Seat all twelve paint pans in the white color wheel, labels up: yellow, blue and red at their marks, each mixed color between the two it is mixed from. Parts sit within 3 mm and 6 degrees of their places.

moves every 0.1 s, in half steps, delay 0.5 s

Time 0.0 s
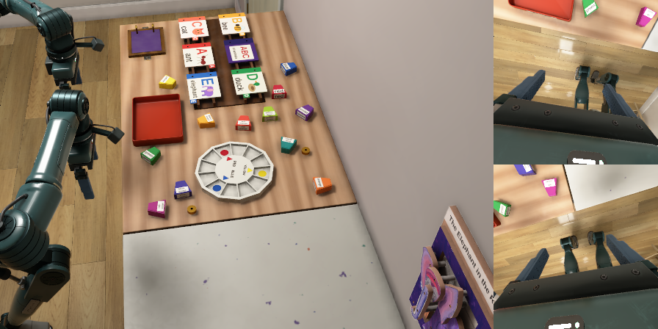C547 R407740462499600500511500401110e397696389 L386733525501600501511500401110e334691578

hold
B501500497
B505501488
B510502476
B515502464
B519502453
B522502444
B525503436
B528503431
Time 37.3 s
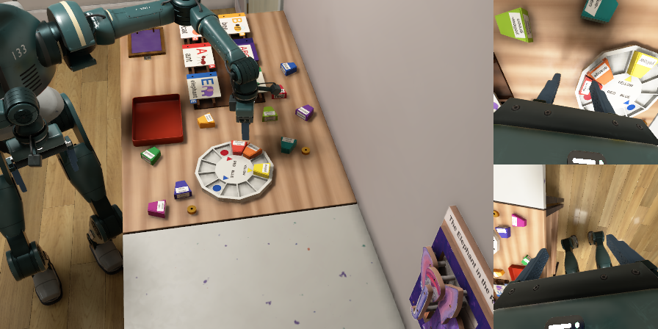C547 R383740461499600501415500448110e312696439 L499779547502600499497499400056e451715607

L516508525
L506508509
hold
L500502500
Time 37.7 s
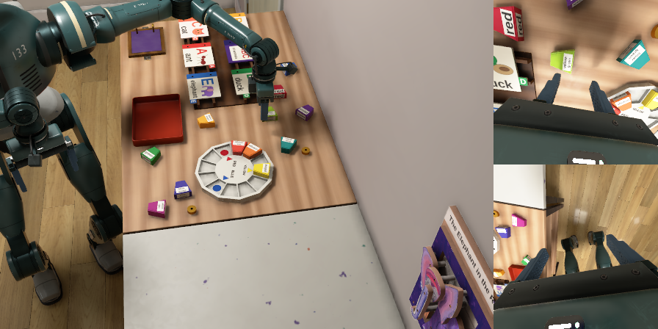C547 R383740461499600501415500448110e312696439 L512781568500600500510500400056e450713609

L500502500500498500500
hold
hold
hold
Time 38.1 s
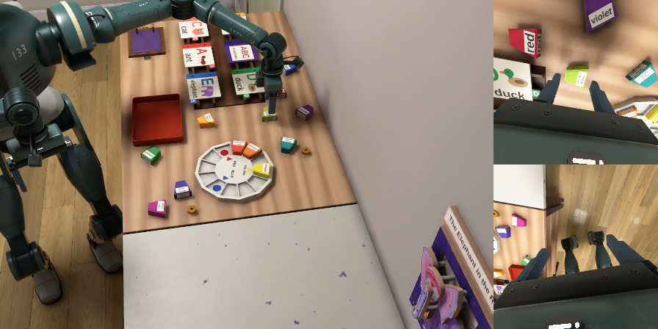C547 R383740461499600501415500448110e312696439 L515782572500600500512500401056e450714609

L498506499
L497512498
L497522498500498500500
L498528499
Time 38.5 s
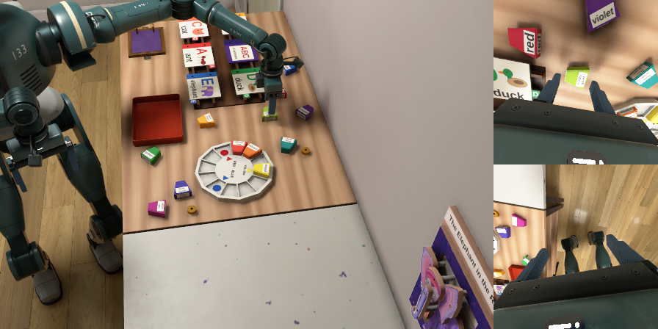C547 R383740461499600501415500448110e312696439 L515783572500600500513500401056e450714609

L498524499
L500516500500500500496
L500510500
L501506498500500500496
hold
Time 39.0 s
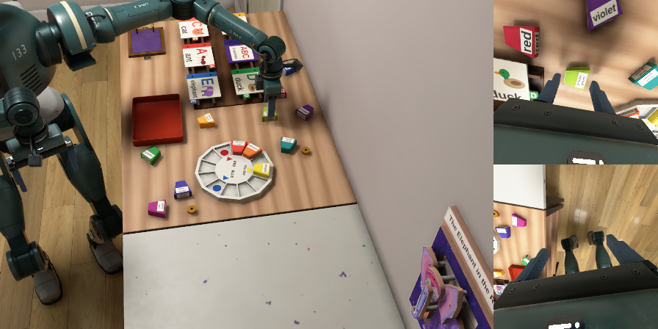C547 R383740461499600501415500448110e312696439 L514786572500600500513500401056e450714608

L500500500500500500496
hold
L500500500500500500496
hold
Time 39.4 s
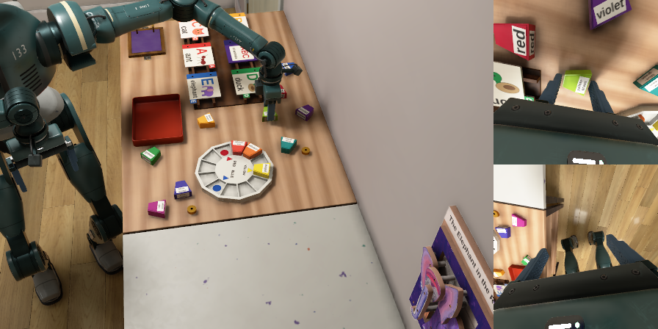C547 R383740461499600501415500448110e312696439 L514790572500600500514500401049e451715608

L500500500500500500496
hold
hold
L500490500
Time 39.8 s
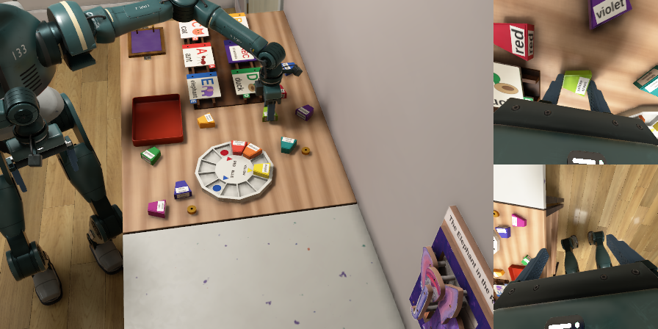C547 R383740461499600501415500448110e312696439 L514790572500600500514500401044e451715608

L498476499
L499452492501498498500
L497438478500494500500
L493448447500484500500
L488468413500472500500
L483486387502464501500
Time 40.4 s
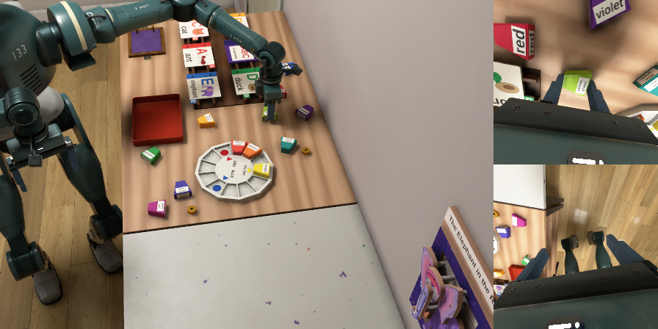C547 R383740461499600501415500448110e312696439 L514787572500600500514500401044e450714608

L481496377500460500500
L481502373501460498500e530518427
L481500373501460498500
L483498371498460499500
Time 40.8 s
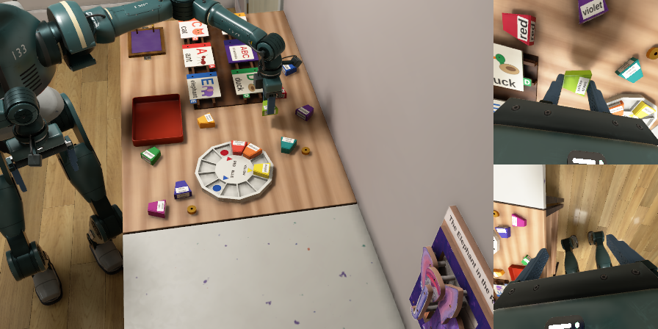C547 R383740461499600501415500448110e312696439 L512777561500600500525500403044e452715605

L481502373498458499500
L482502378500460500500
L482502388500464500500
L486504419500474497500
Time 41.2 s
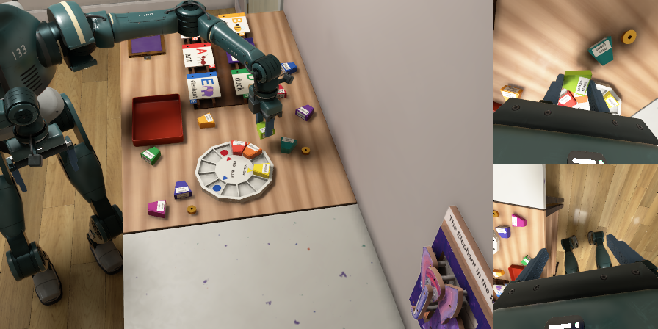C547 R383741461499600501415500448110e312696439 L508776534500600501552500415044e458720590

L494506452500484497500
L499508479
L499510492499498502500
L500510500
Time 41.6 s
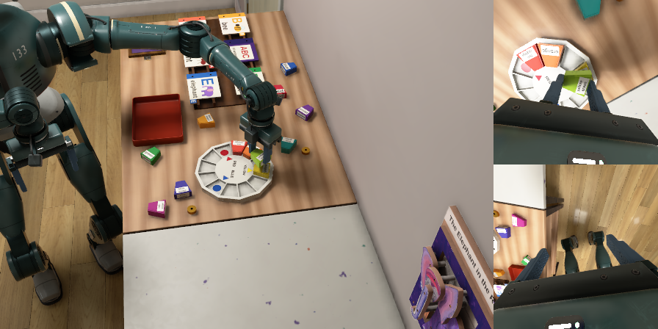C547 R383740461499600501415500448110e312696439 L504777507499600500575501434044e461723569

L499508502
hold
hold
hold
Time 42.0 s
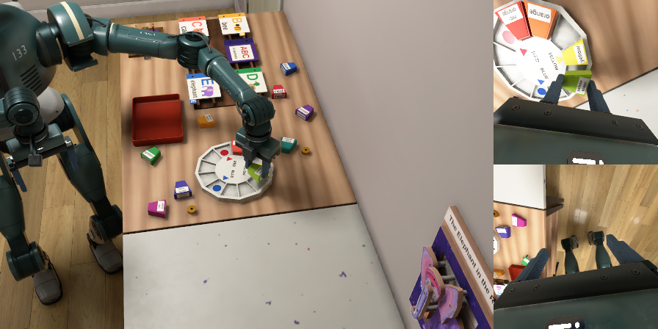C547 R383740461499600501415500448110e312696439 L503778501500600500580500440044e460724563

L502506501
L502514501498500499500
L499524502
L499528502
L499526502
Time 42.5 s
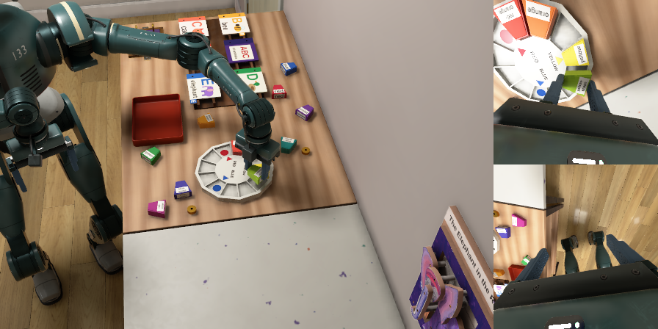C547 R383740461499600501415500448110e312696439 L503779501500600500580500439044e460724563

L500520500
L500516500
L500512500
L500506500
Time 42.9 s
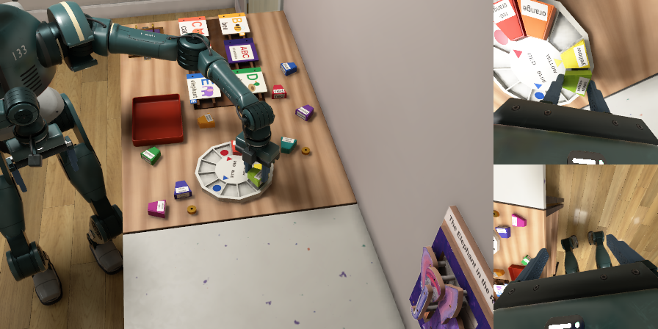C547 R383740461499600501415500448110e312696439 L503784501500600499580499439044e460726564

L500506500
hold
hold
L500506500500500500512
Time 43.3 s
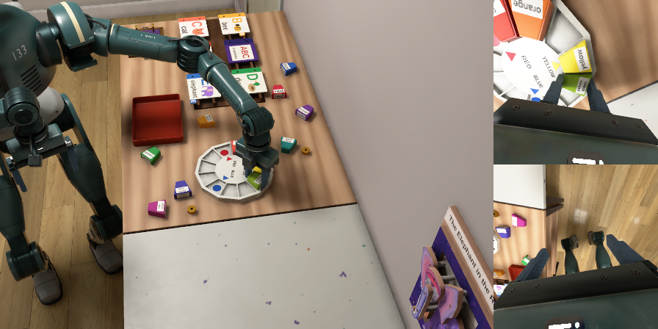C547 R383740461499600501415500448110e312696439 L503787501500600499580499439044e460727563

L500504500
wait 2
L500494500
L500486500
L504474508500502500500
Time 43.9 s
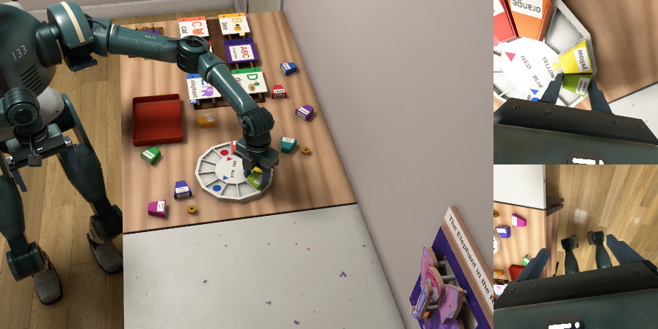C547 R383741461499600501415500448110e312697439 L503788501500600499580500439056e460727563

L511462521501504498500
L525462547502508497503
L542476577505512496500
L555490600508516496500
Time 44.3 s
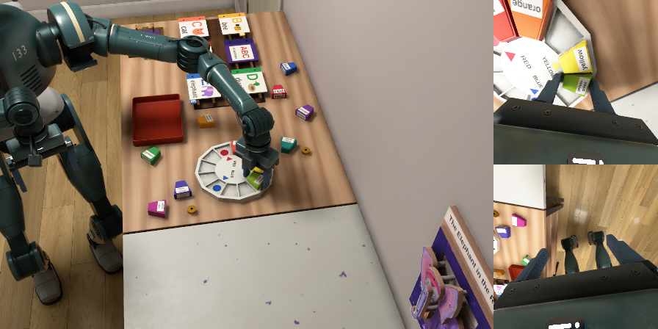C547 R383740461499600501415500448110e312696439 L503787501500600499580499439056e460727563

L561498612509518494500
L561500614508520493500
L561500614506520492500
L561500614506518492500
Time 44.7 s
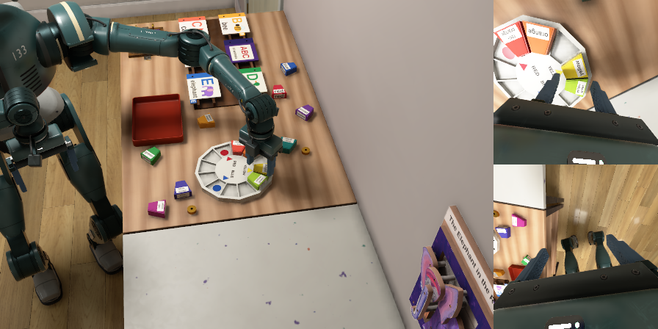C547 R383740461499600501415500448110e312696439 L508780511502600501576499435059e460724570

L563500616508518493500
L562502613508520493500
L562504610506520492500
L553504596506516492500
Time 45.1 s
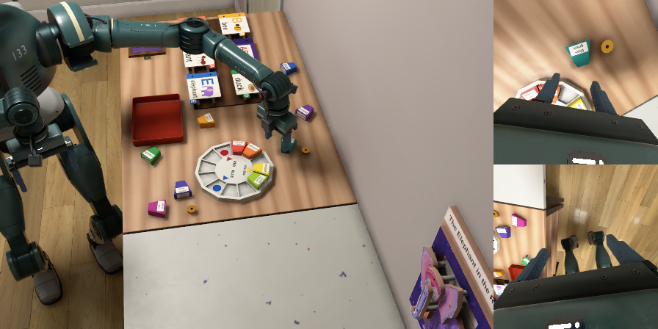C547 R383740461499600501415500448110e312696439 L522779535508600506566499425059e460722581

L539506570505512494500
L524508544504508495500
L513508520
L504506505
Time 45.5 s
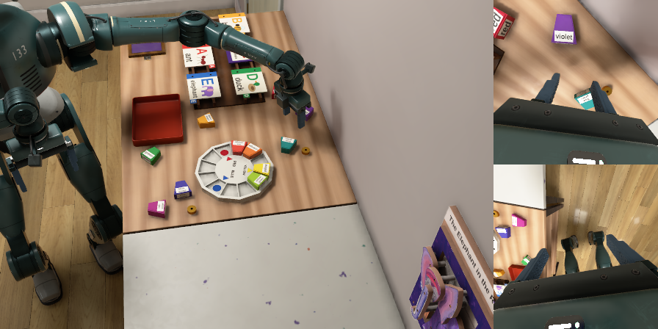C547 R383740461499600501415500448110e312696439 L535780560514599509555500416059e459721586

L501504498
L500502500500500500500
hold
hold
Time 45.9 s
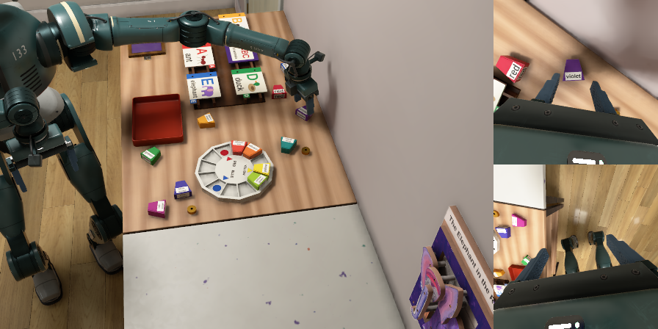C547 R383740461499600501415500448110e312696439 L541782571518598511549500413059e459722585

L498506499
L497514500
L499524502
L500528500
L500526497
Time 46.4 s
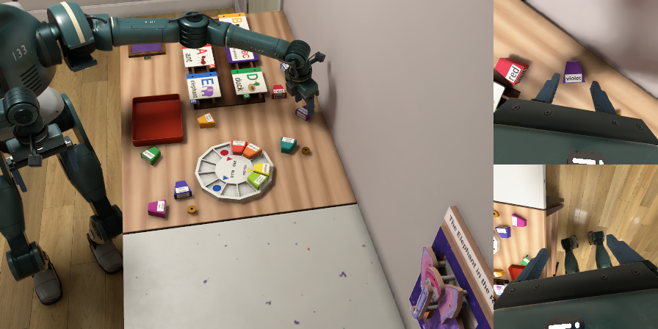C547 R383740461499600501415500448110e312696439 L541782571518598511549500413059e459722585

L498518499500500500496
L500510500
L500504500500500500496
hold
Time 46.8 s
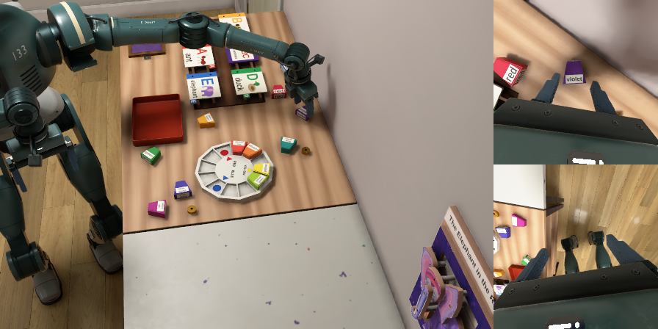C547 R383740461499600501415500448110e312696439 L541786571518598511549500413059e459724584

L500500500500500500496
hold
L500500500500500500496
hold
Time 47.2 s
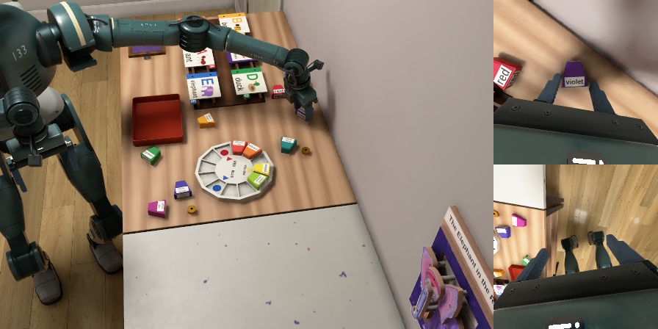C547 R383740461499600501415500448110e312696439 L541789571518598511549500413051e459725584

L500500500500500500496
hold
hold
L500490500
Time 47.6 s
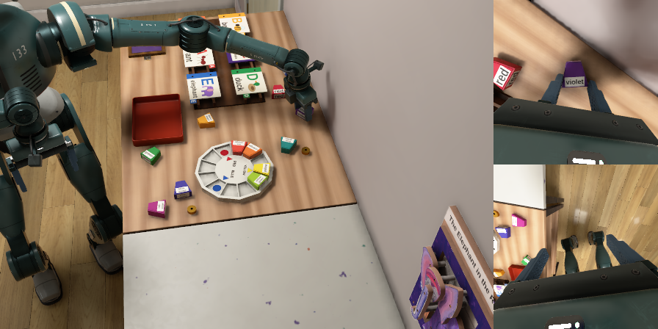C547 R383740461499600501415500448110e312696439 L541789571518598511549500413046e459725584

L498476499
L492454494498502499500
L481440485500506500500
L459448468500516500500
L435470450500524500500
L413486439499528502500
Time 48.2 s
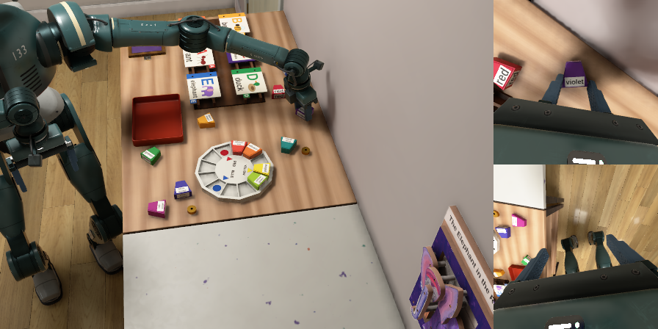C547 R383740461499600501415500448110e312696439 L541788571518598511549501413046e459724585

L397496427500534503500
L389502418500538503500
L386504416499540502500
L387502417499538502500
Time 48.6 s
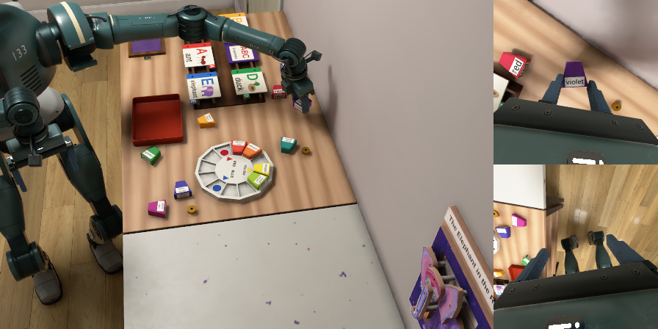C547 R383740461499600501415500448110e312696439 L534777566520598509542500409046e456719597

L386502416499538502500
L387502414500540503500
L389502415500540503500
L389502415499538502500
